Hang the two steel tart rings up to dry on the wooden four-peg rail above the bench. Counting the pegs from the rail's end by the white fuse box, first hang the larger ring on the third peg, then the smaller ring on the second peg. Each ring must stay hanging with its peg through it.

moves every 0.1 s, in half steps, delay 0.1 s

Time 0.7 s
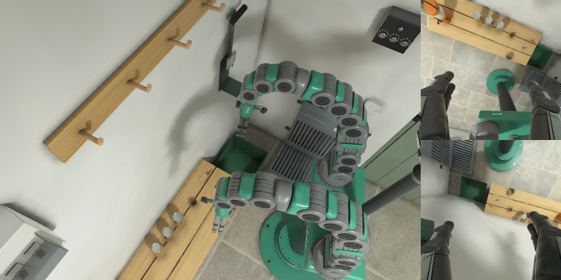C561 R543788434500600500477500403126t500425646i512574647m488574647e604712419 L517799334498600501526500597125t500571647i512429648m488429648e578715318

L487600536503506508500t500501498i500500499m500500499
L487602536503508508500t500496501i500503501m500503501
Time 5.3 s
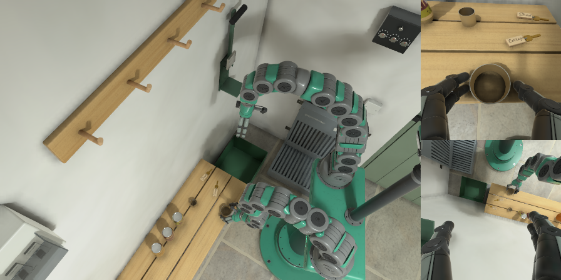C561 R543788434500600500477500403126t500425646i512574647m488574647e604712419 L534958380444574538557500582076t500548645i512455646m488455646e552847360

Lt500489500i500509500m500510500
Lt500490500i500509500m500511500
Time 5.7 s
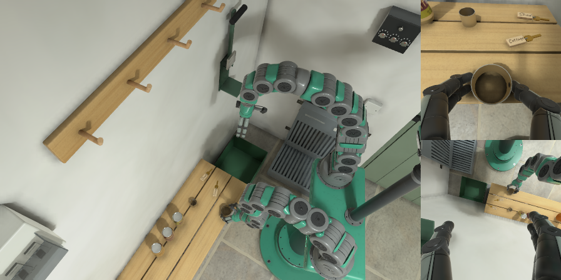C561 R543788434500600500477500403126t500425646i512574647m488574647e604712419 L533958380444574538557501582061t500539645i512463647m488459646e552847360

Lt500491499i500510499
Lt500491499i500511499
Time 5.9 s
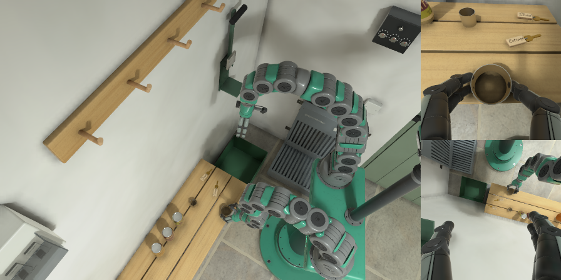C561 R543788434500600500477500403126t500425646i512574647m488574647e604712419 L533958380444574538557501582057t500538645i512463647m488463646e552847360

Li500511499
Li500512498
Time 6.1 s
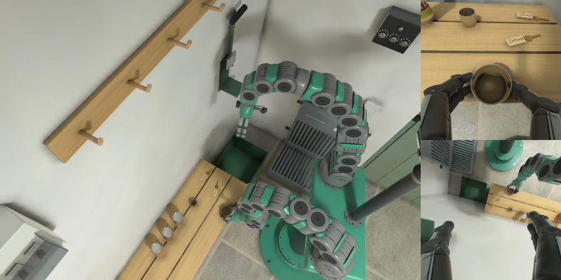C561 R543788434500600500477500403126t500425646i512574647m488574647e604712419 L533958380444574538557501582057t500538645i512464647m488464646e552847360

hold
L501498503
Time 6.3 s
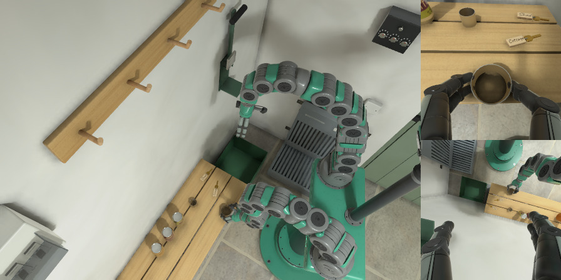C561 R543788434500600500477500403126t500425646i512574647m488574647e604712419 L533958380444574538557501582057t500538645i512464647m488464646e552847360

L502488501
L503470499
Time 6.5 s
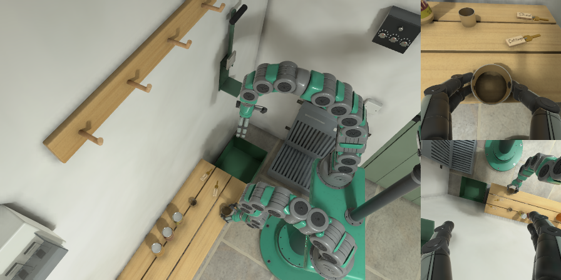C561 R543788434500600500477500403126t500425646i512574647m488574647e604712419 L534958380444574538557500582056t500538645i512464647m488465647e552847360

L503448497502500501500
L503432497
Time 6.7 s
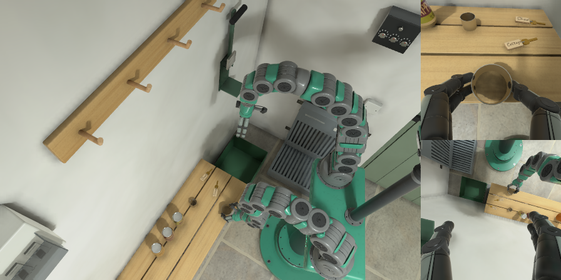C561 R543788434500600500477500403126t500425646i512574647m488574647e604712419 L534953380444573539557500582056t500538645i512464646m488465647e552844360

L501418498
L494404504e505400489
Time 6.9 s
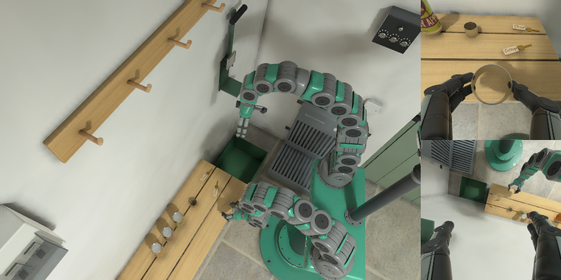C561 R543788434500600500477500403126t500425646i512574647m488574647e604712419 L534945379444573539557500582056t500538645i512464646m488465647e552837358

L489400506501500498500e508388490
L480396511499500497500e511380489
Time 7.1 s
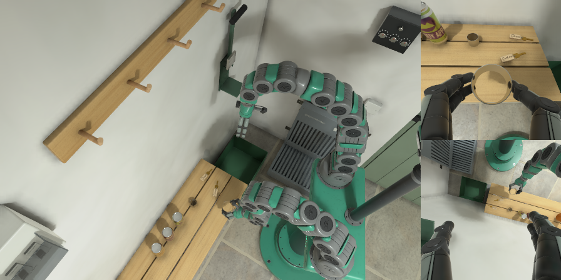C561 R543788434500600500477500403126t500425646i512574647m488574647e604712419 L534935380444573539557500582056t500538645i512464646m488465647e552827357

L477394514e516376487
L476392516497500497500e521376487
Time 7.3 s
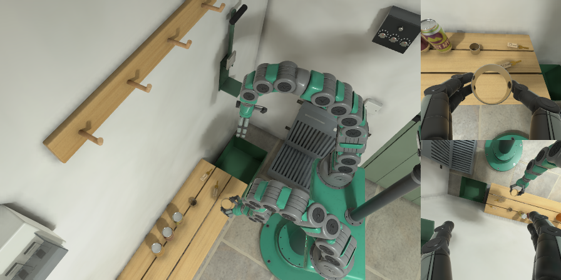C561 R543788434500600500477500403126t500425646i512574647m488574647e604712419 L532923381445574539557499582056t500538645i512464646m488465647e553814356

L478392517e526376485
L478392517497502497500e531380483
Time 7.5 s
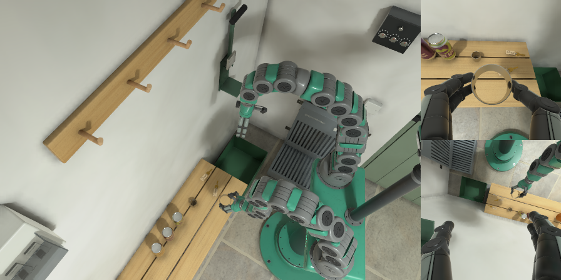C561 R543788434500600500477500403126t500425646i512574647m488574647e604712419 L529912383445574538557499582056t500538645i512464646m488465647e556801354

L476392516e536384482
L477394514497500497500e539390484
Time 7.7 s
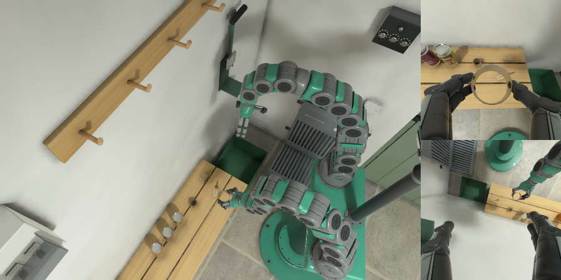C561 R543788434500600500477500403126t500425646i512574647m488574647e604712419 L527900384446575538557500582056t500538645i512464646m488465647e559788352

L476392516498500495500e542394483
L475390518
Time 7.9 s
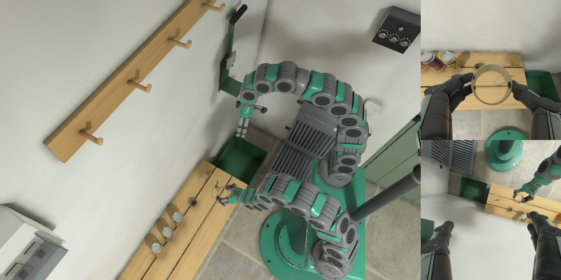C561 R543788434500600500477500403126t500425646i512574647m488574647e604712419 L524889386447576537557500582056t500538645i512464646m488465647e563776351

L476392516497500497500
L476390516497500497500
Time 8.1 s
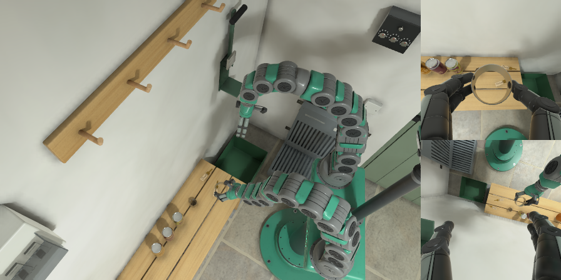C561 R543788434500600500477500403126t500425646i512574647m488574647e604712419 L522877388448577537557499582056t500538645i512464646m488465647e568765349

L478392517
L476392516499500497500
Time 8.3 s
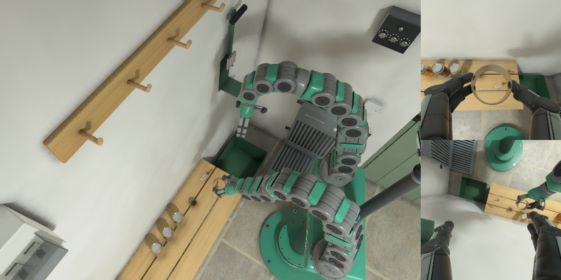C561 R543788434500600500477500403126t500425646i512574647m488574647e604712419 L519865389449578537557499582056t500538645i512464646m488465647e573755347

L476392516497500497500
L476392516497500497500
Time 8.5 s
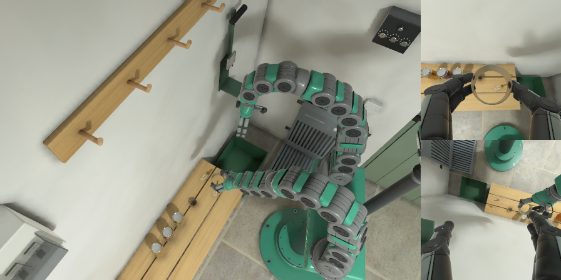C561 R543788434500600500477500403126t500425646i512574647m488574647e604712419 L517854391449578536557499582056t500538645i512464646m488465647e577747346

L476392516497500497500
L477394514
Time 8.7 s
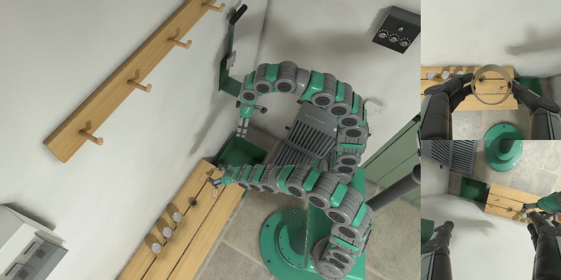C561 R543788434500600500477500403126t500425646i512574647m488574647e604712419 L514842392450579535557500582056t500538645i512464646m488465647e582740345

L476390516499500497500
L479392515
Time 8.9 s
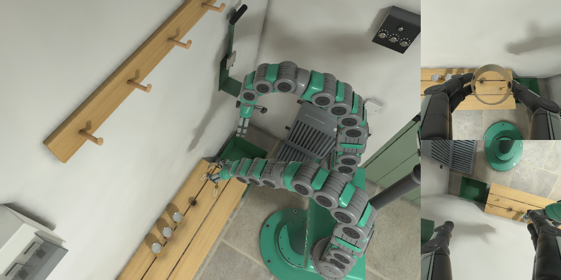C561 R543788434500600500477500403126t500425646i512574647m488574647e604712419 L512830394451580535557500582056t500538645i512464646m488465647e585734344

L476392516499500497500e508456490
L474394515498500495500
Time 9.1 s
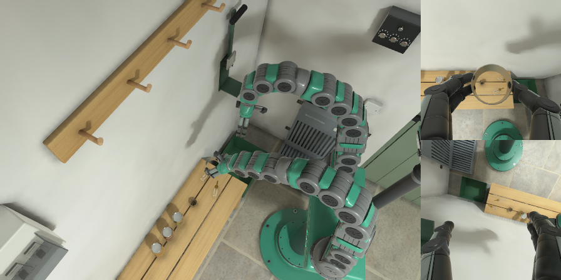C561 R543788434500600500477500403126t500425646i512574647m488574647e604712419 L509818396451580534557500582056t500538645i512464646m488465647e588729344

L476394516t500490499i500510499
L479394515
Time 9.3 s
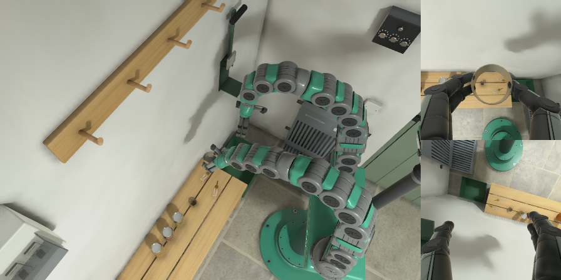C561 R543788434500600500477500403126t500425646i512574647m488574647e604712419 L506807397453582533557499582056t500538645i512464646m488465647e588725343

L481394514503500503500
L484394513507500509500
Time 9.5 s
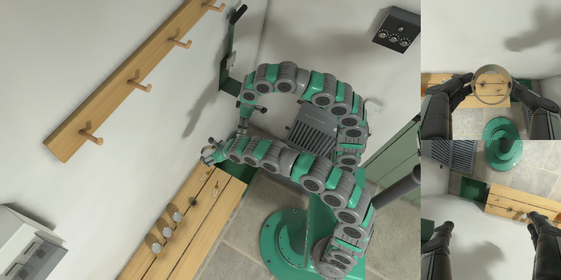C561 R543788434500600500477500403126t500425646i512574647m488574647e604712419 L504795399453582533557499582056t500539646i512464647m488465647e588721343

L490394513510500517500
L496396509514502523500
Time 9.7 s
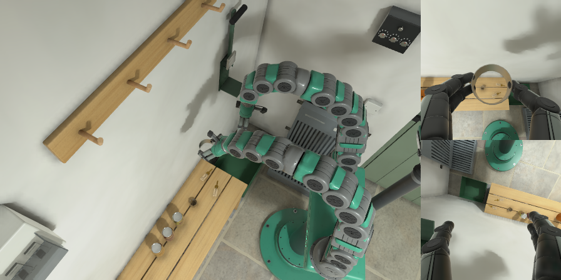C561 R543788434500600500477500403126t500425646i512574647m488574647e604712419 L503784400449579536557499582056t500539646i512465647m488465647e590718342

L499396508518502529500
L501398509521500533500
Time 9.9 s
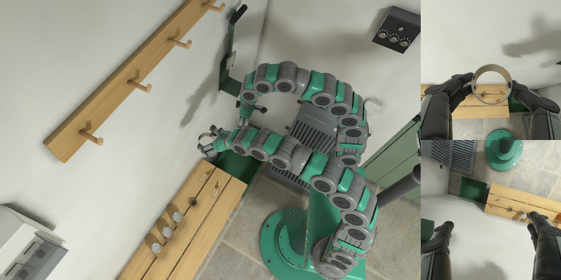C561 R543788434500600500477500403126t500425646i512574647m488574647e604712419 L502772401443571540558500582056t500539646i512465647m488465647e594715340

L503398508521500533500
L501398507520500535500
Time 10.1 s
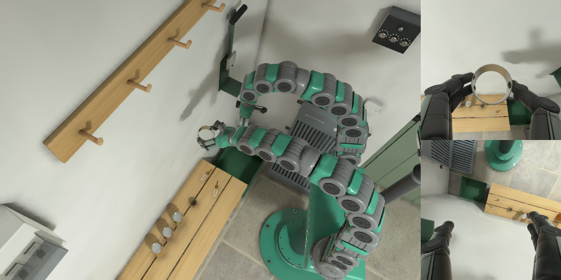C561 R543788434500600500477500403126t500425646i512574647m488574647e604712419 L502760402434560545557501582056t500539646i512465647m488465647e599713337

L501402509521500533500
L501400509521500533500
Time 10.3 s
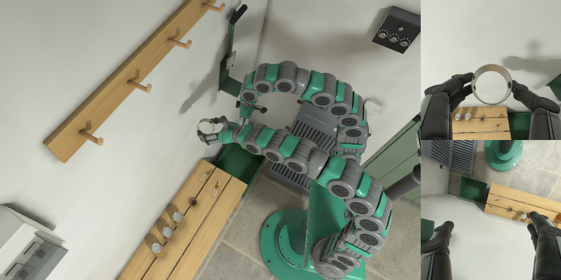C561 R543788434500600500477500403126t500425646i512574647m488574647e604712419 L502749403428549549557502582056t500539646i512465647m488465647e604711335

L501396507520500535500
L501396507522500535500
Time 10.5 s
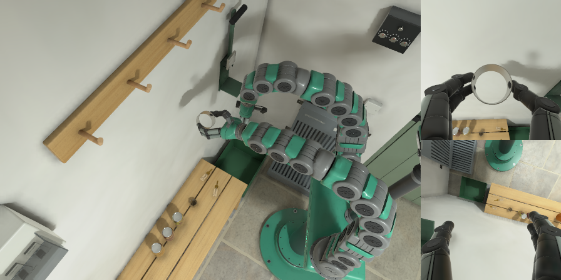C561 R543788434500600500477500403126t500425646i512574647m488574647e604712419 L502738404423536552557503582056t500539646i512465647m488465647e608710334

L501398509523500533500
L498402510521500533500
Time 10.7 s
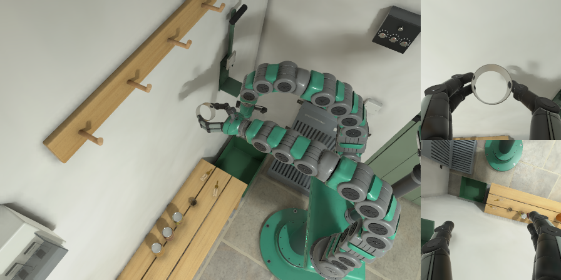C561 R543788434500600500477500403126t500425646i512574647m488574647e604712419 L502726405419522555557504582056t500539646i512465647m488465647e611709332

L498402510521500533500
L498400510520500535500
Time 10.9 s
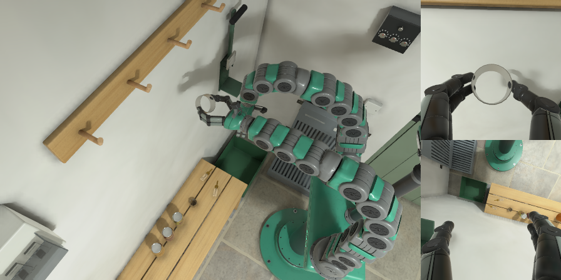C561 R543788434500600500477500403126t500425646i512574647m488574647e604712419 L502715406417508556556504583056t500539646i512465647m488465647e612709332

L498400510520500535500
L498400510522502535500
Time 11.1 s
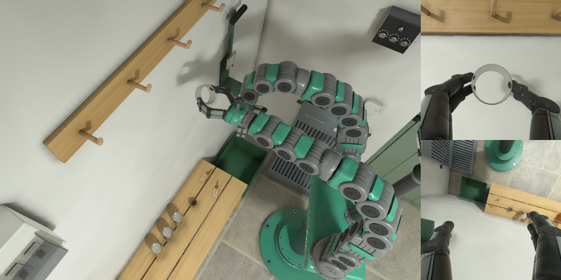C561 R543788434500600500477500403126t500425646i512574647m488574647e604712419 L502703407417494556556506583056t500539646i512465647m488465647e612709332

L498400510523502533500e480506516
L498400510523500533500e478508526
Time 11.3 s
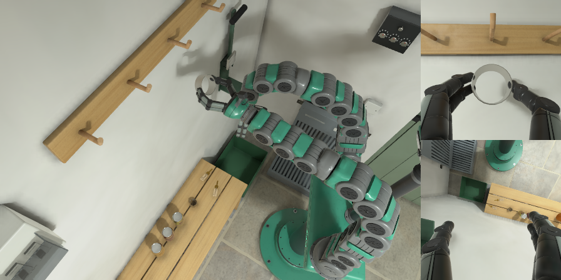C561 R543788434500600500477500403126t500425646i512574647m488574647e604712419 L502692408419480556556506583056t500539646i512465647m488465647e610709332

L499402513522500535500
L498406510521500533500
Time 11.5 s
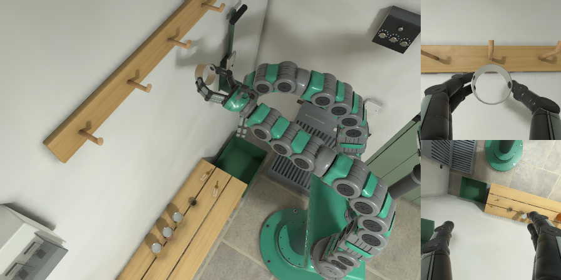C561 R543788434500600500477500403126t500425646i512574647m488574647e604712419 L502680409423466554555506583056t500539646i512465647m488465647e608709335

L497416507518500529500
L495436507514500523500
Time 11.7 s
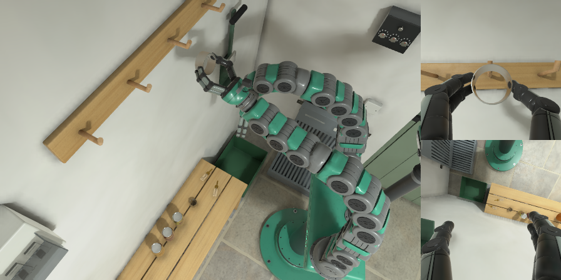C561 R543788434500600500477500403126t500425646i512574647m488574647e604712419 L502670410427454551554506584056t500539646i512465647m488465647e605710338

L496460505510500517500
L499478502506500511500
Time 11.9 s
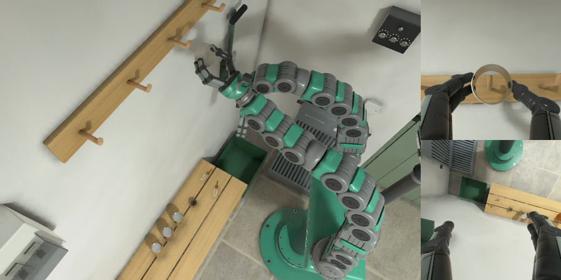C561 R543788434500600500477500403126t500425646i512574647m488574647e604712419 L502663411431446548554507584056t500539646i512465647m488465647e600711340

L499492502
hold
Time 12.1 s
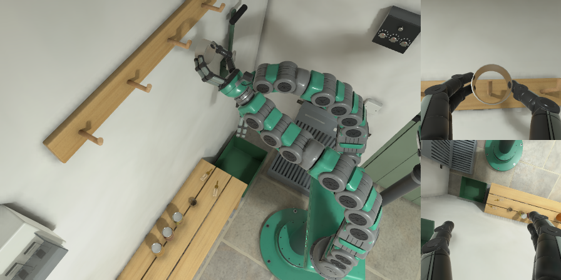C561 R543788434500600500477500403126t500425646i512574647m488574647e604712419 L502661411432444548554507584056t500539646i512465647m488465647e599711340

L499500502502500501500
hold
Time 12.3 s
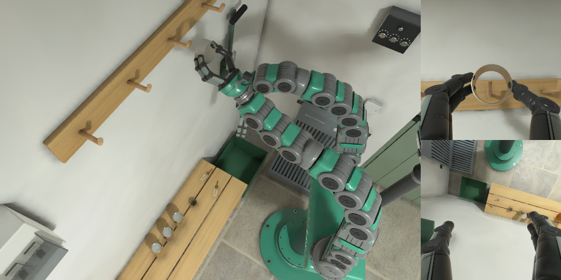C561 R543788434500600500477500403126t500425646i512574647m488574647e604712419 L502661411432444548554507584056t500539646i512465647m488465647e599711341

hold
L492500503
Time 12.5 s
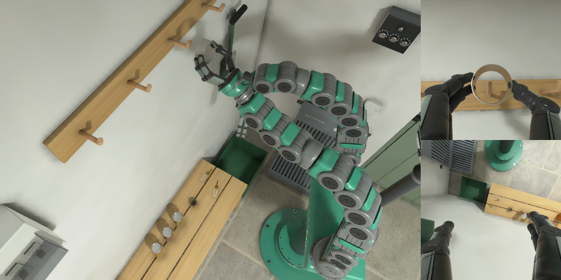C561 R543788434500600500477500403126t500425646i512574647m488574647e604712419 L502661411433443547554507584056t500539646i512465647m488465647e599712341

L484500506498500499500
L473500513
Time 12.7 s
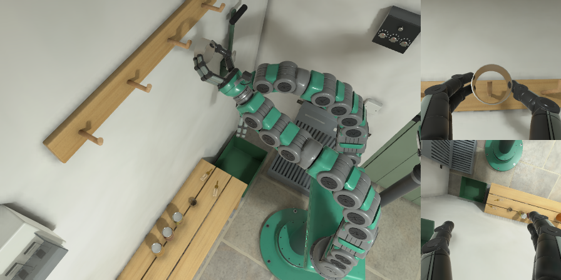C561 R543788434500600500477500403126t500425646i512574647m488574647e604712419 L500661411432444548554507584056t500539646i512465647m488465647e598712341

L466502518499500497500
L465508522
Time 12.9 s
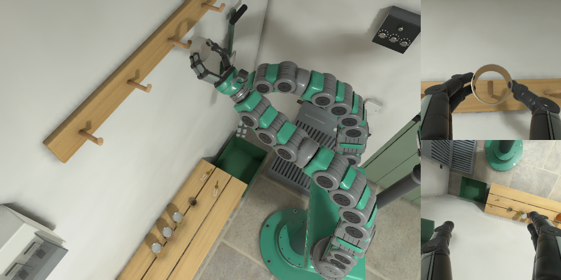C561 R543788434500600500477500403126t500425646i512574647m488574647e604712419 L496662414432445548554507584056t500539646i512465647m488465647e594713343

L468504519
L470504520
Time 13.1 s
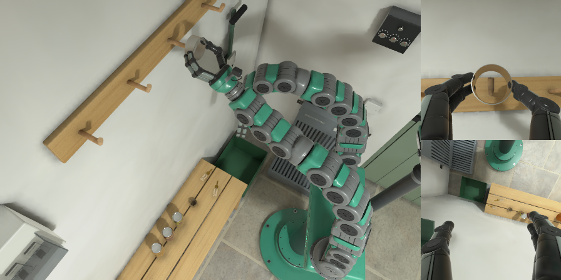C561 R543788434500600500477500403126t500425646i512574647m488574647e604712419 L494662415432445548554507584056t500539646i512465647m488465647e592714345

L470510520
L473510517
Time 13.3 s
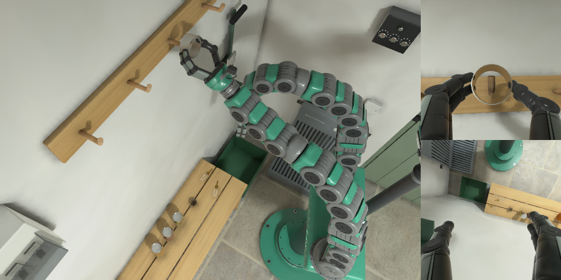C561 R543788434500600500477500403126t500425646i512574647m488574647e604712419 L490663417432445548554507584056t500539646i512465647m488465647e588715347

L477508514
L479516513
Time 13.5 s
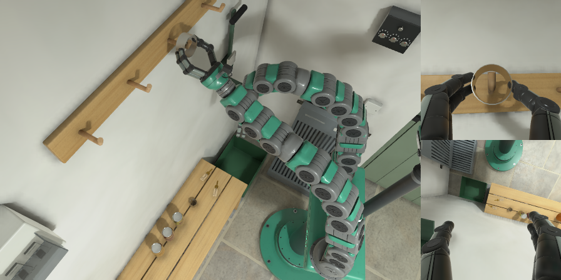C561 R543788434500600500477500403126t500425646i512574647m488574647e604712419 L487663419432445548554507584056t500539646i512465647m488465647e585717349

L482524512
L485528511
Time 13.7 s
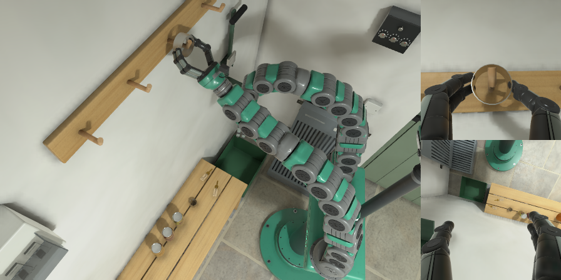C561 R543788434500600500477500403126t500425646i512574647m488574647e604712419 L485665420432445548554507584056t500539646i512465647m488465647e582719350

L485526511
L488520508
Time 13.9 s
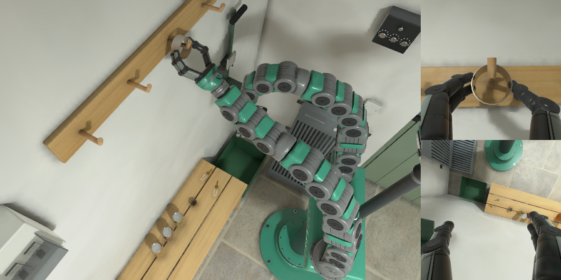C561 R543788434500600500477500403126t500425646i512574647m488574647e604712419 L483669422432445548554507584056t500539646i512465647m488465647e581720351

L491514505
L495508502
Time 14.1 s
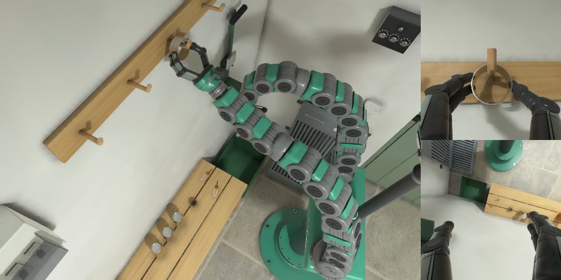C561 R543788434500600500477500403126t500425646i512574647m488574647e604712419 L482671422432445548554507584056t500539646i512465647m488465647e580721352

L497506501
hold
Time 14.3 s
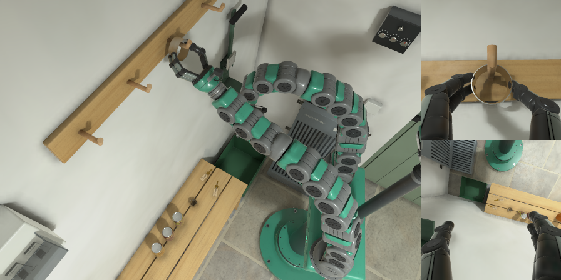C561 R543788434500600500477500403126t500425646i512574647m488574647e604712419 L482671423432445548554507584056t500539646i512465647m488465647e579722352

hold
L500500500
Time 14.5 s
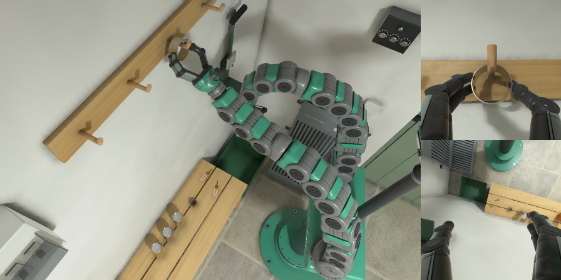C561 R543788434500600500477500403126t500425646i512574647m488574647e604712419 L482671423432445548554507584056t500539646i512464647m488465647e579722352

hold
hold
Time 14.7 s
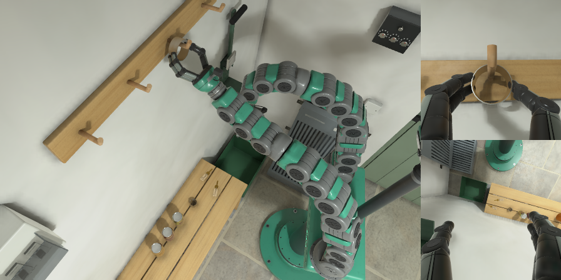C561 R543788434500600500477500403126t500425646i512574647m488574647e604712419 L482671423432445548554507584056t500539646i512464647m488465647e579722352

hold
Lt500491499i500508499m500506499
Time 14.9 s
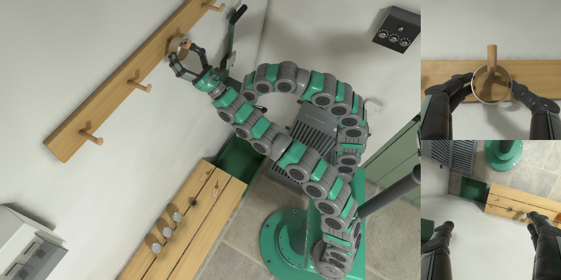C561 R543788434500600500477500403126t500425646i512574647m488574647e604712419 L482671423432445548554507584056t500539646i512464647m488465647e579722352

Lt500496500i500503500m500502500
Lt500501500i500499500m500499500
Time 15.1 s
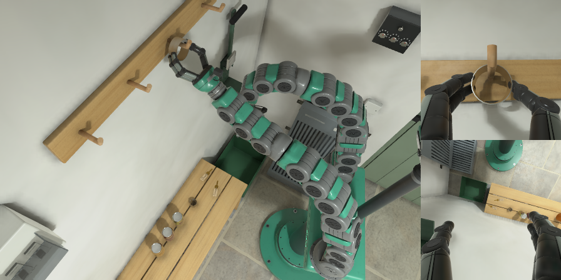C561 R543788434500600500477500403126t500425646i512574647m488574647e604712419 L482671423432445548554507584056t500539646i512464647m488465647e579722352

Lt500501500i500499500
Lt500502500i500498500m500498500
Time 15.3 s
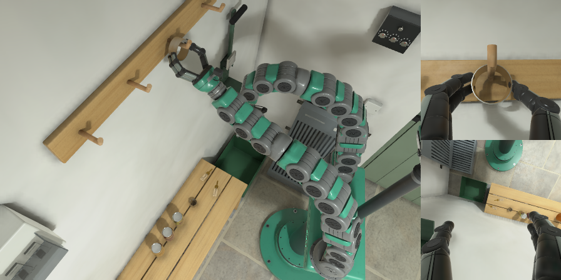C561 R543788434500600500477500403126t500425646i512574647m488574647e604712419 L482671423432445548554507584059t500540646i512463647m488464647e579722352

Lt500502500i500498500m500498500
Lt500505500i500495500m500495500
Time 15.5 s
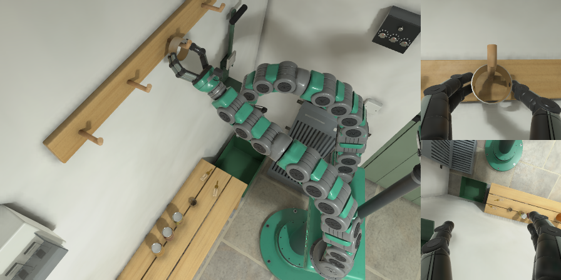C561 R543788434500600500477500403126t500425646i512574647m488574647e604712419 L482671423432445548554507584060t500541646i512462647m488463647e579722352

Lt500506500i500493500m500492500
Lt500504500
